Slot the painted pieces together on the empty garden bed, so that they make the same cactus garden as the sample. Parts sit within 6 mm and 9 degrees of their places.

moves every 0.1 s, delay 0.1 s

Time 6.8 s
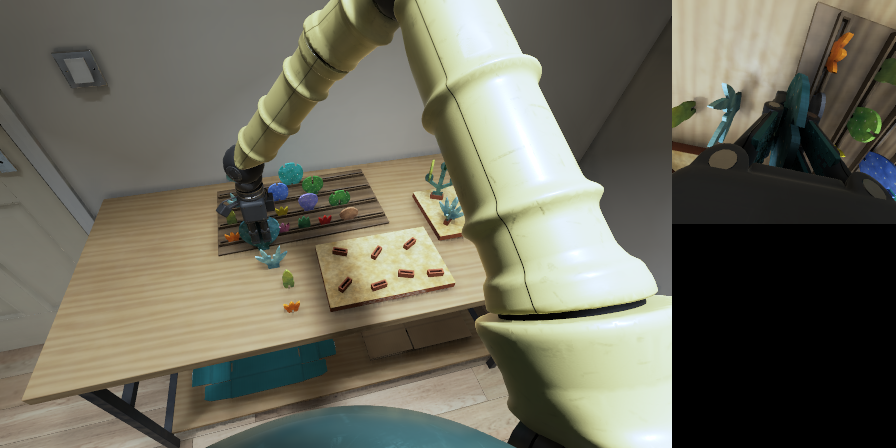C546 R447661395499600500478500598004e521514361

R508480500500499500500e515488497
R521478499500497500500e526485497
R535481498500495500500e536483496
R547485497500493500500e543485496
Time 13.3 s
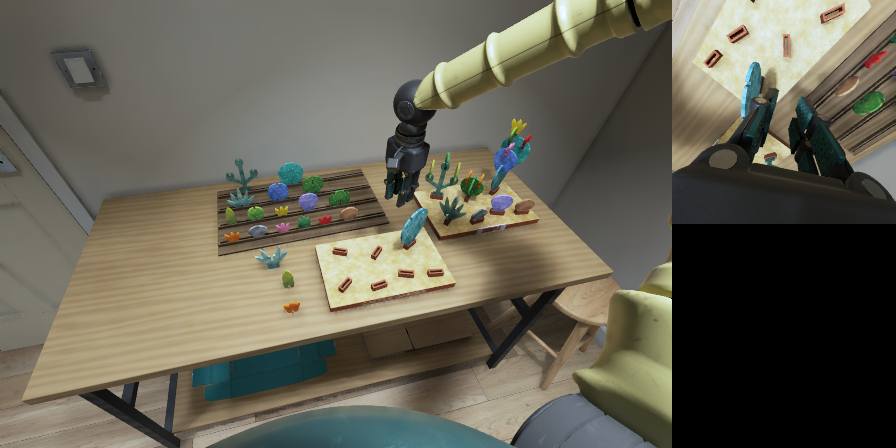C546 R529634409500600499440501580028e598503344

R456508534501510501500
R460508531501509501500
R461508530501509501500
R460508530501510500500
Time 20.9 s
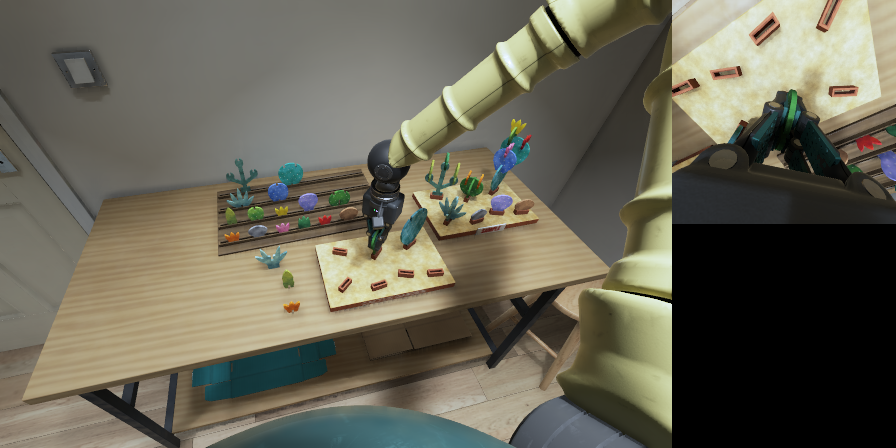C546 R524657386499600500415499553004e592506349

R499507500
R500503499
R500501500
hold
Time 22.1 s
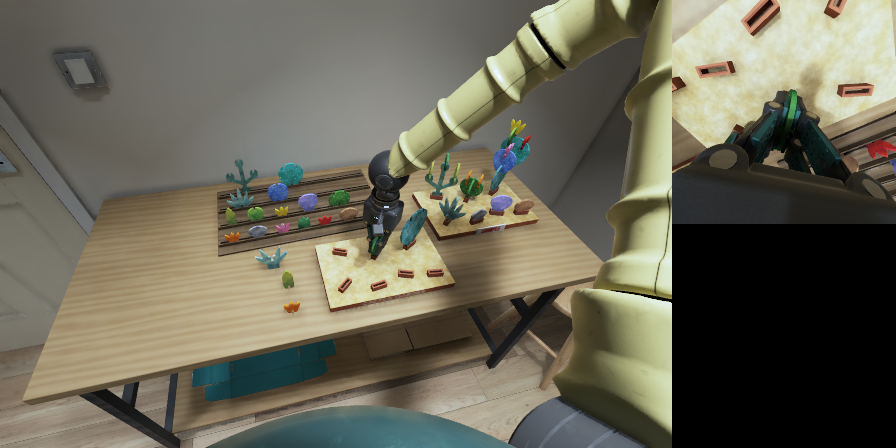C546 R524662386499600500415499552004e591509352

R500500500500500499500
R499500499
hold
hold
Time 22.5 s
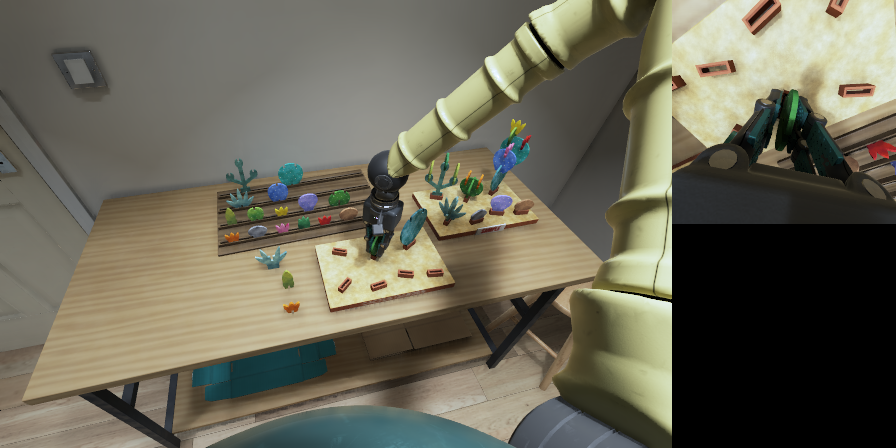C546 R524662386500600500415500552018e590509352

hold
hold
R500495500
R499489500
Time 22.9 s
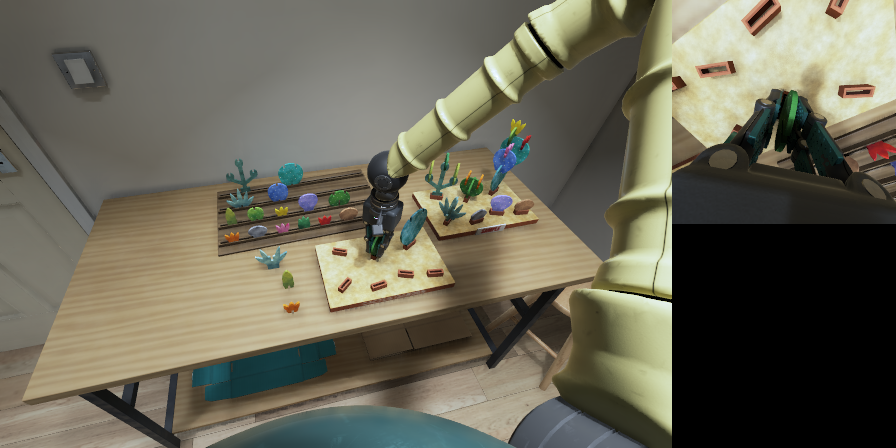C546 R524661386500600500415500552018e590509352

R499478500
R499469500
R497466504500502500500e514488484
R493470512500504500507
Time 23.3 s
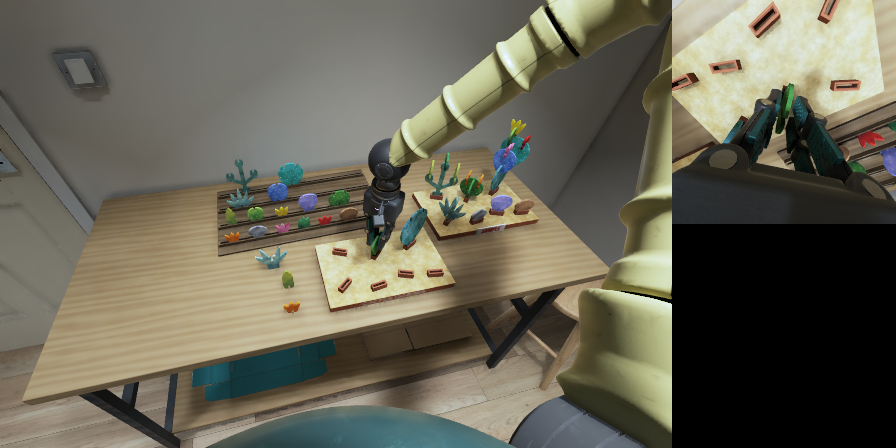C545 R523649387499600500415499553018e595503346

R485481529500510500500
R477493543500517500509
R475501545499520500500
R477502541500520500500e471511519
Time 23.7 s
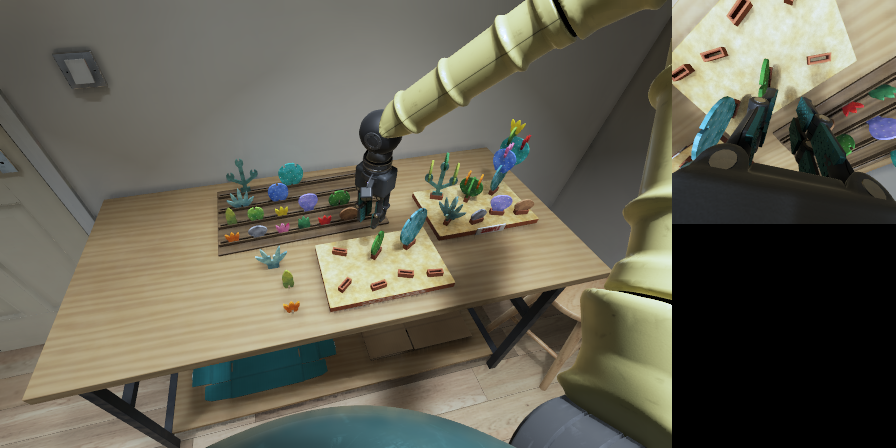C546 R517644401499600500427500568030e586504350

R480503538501519500500
R480505538501519500500
R479506539501519500500
R478506539501518500500
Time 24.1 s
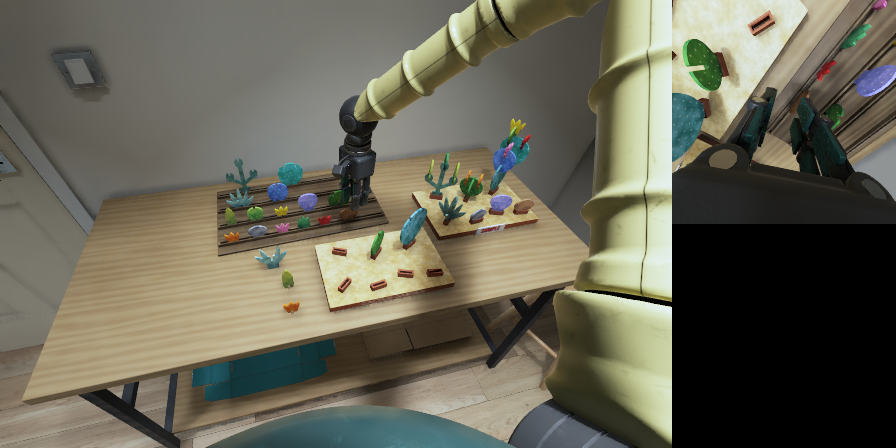C546 R507646418500600500450500586030e573510358

R480507536501516500500
R483508533501514500500
R487508525501510500500
R491507517501506500500
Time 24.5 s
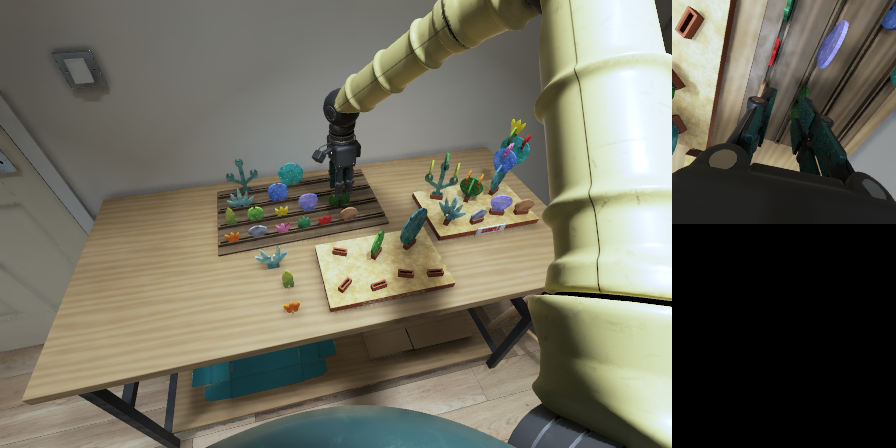C546 R499650434500600499472501596030e561517364

R495504509501503501500
R498503503
R500501501
Re503502501
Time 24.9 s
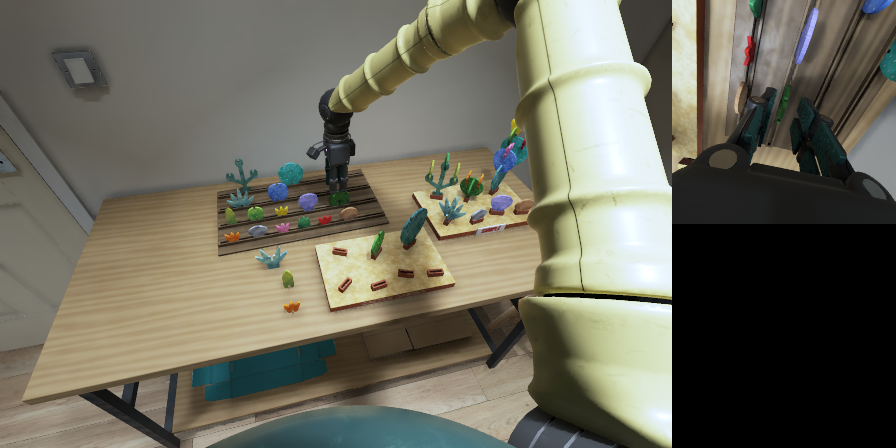C546 R497651437499600500475500597030e559519366

hold
hold
hold
R503504501
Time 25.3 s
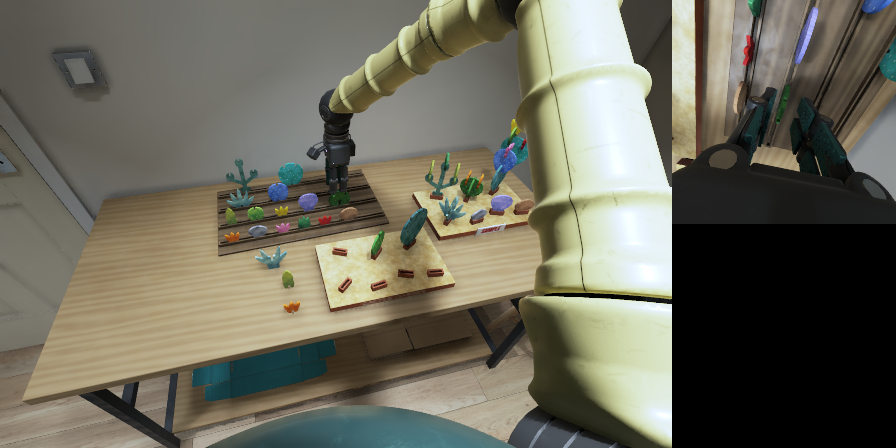C546 R497651437499600500475500597030e560519366

R506510502
R506517502
R504522501
R501521500
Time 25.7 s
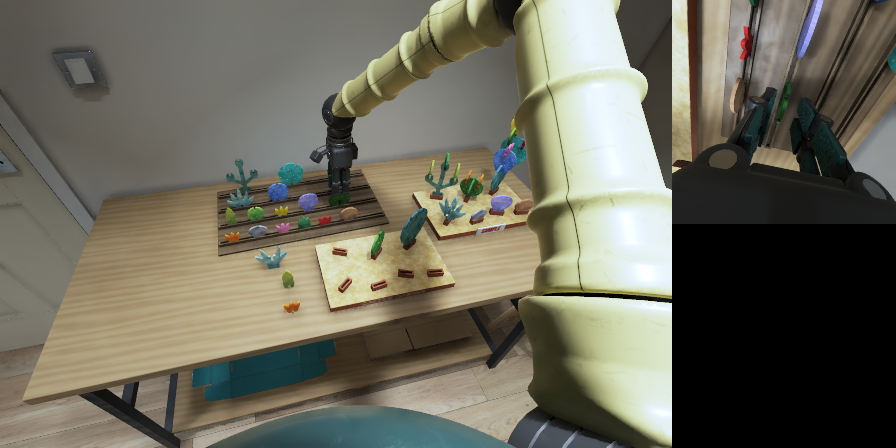C546 R500657438499600500475500597030e560523368

R500516500
R500511499500501499500
R500507499
R499503500
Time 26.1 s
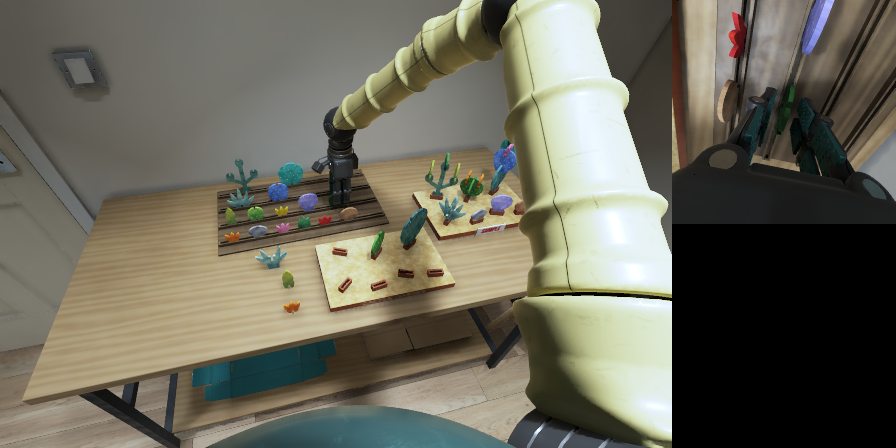C546 R500664438500600500475500597030e558526369

hold
hold
R500500499500500500470
hold
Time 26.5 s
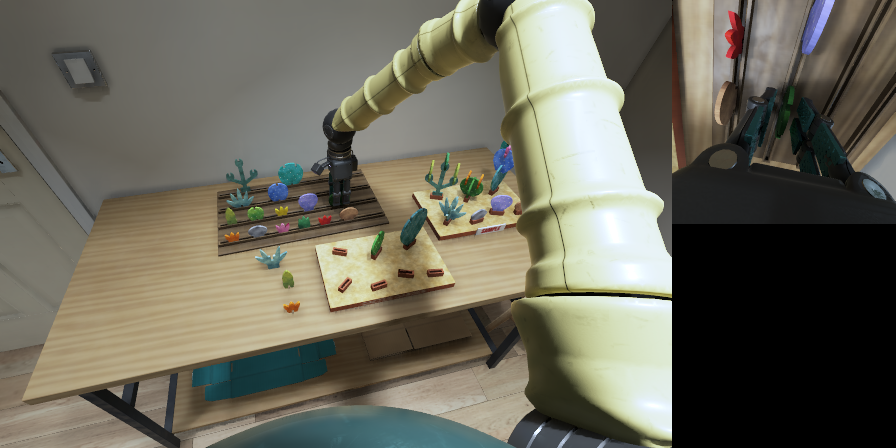C546 R500664438500600500475500597030e558526369

hold
hold
hold
hold
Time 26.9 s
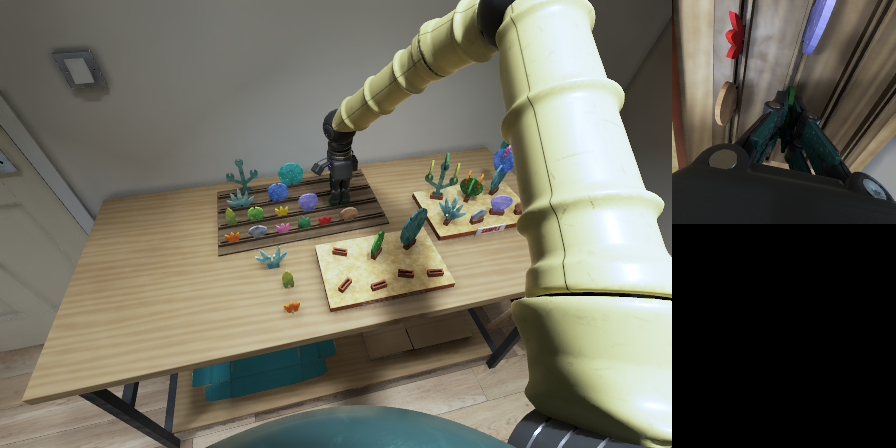C546 R500664438500600500475500597004e558526369

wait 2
R500496500
R500491500
R500485498
R501480494500502500500
R505475485500507500500
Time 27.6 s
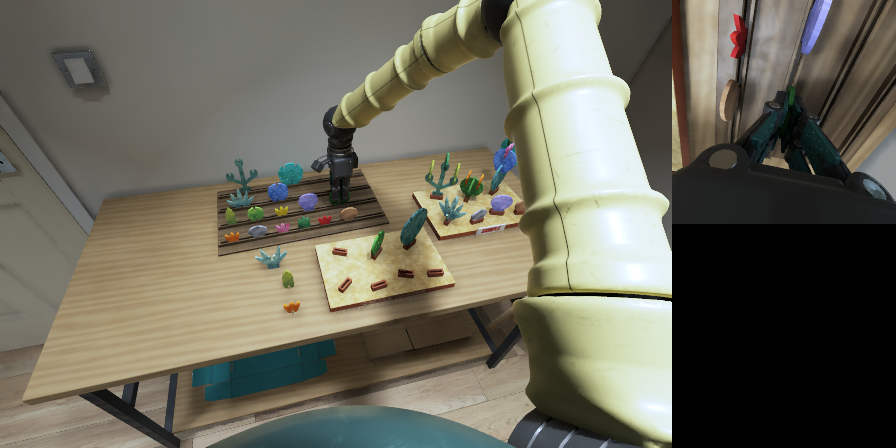C546 R500659437500600500477500597004e559522367

R510473475500512500500e512470483
R512473468500515500500
R513476466499517500500
R513478465499519500500
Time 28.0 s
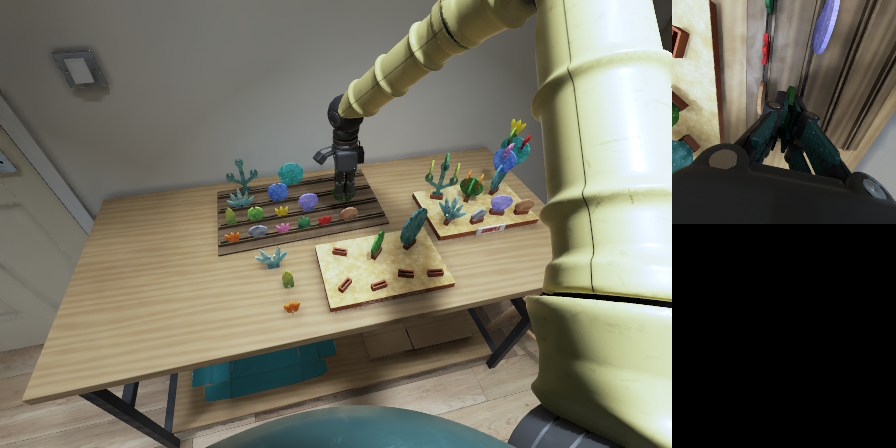C546 R505647424500600501498499600004e564507358

R513481466499519500500
R513482465499518500500
R513482465499518499500
R513483464499518499500
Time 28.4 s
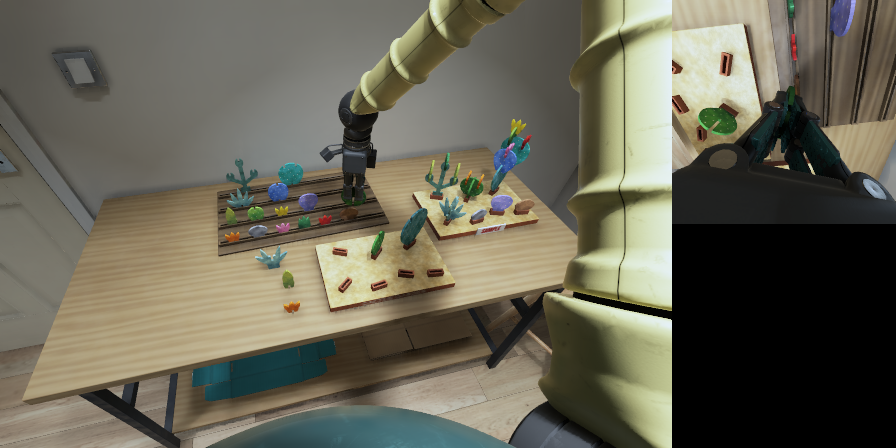C546 R510640411499600501523499597004e564492347

R514485463499518500500e501473474
R514490464500516500500e501477476
R512495467499513500500
R509501477499509500500
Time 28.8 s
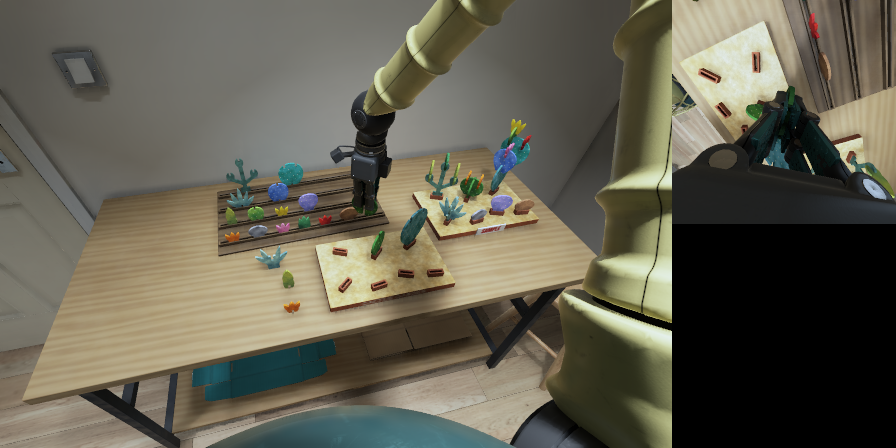C545 R517635394499600501549500587004e564482337

R505506487499505499500
R502507494
R500506497
R500503499500500500500
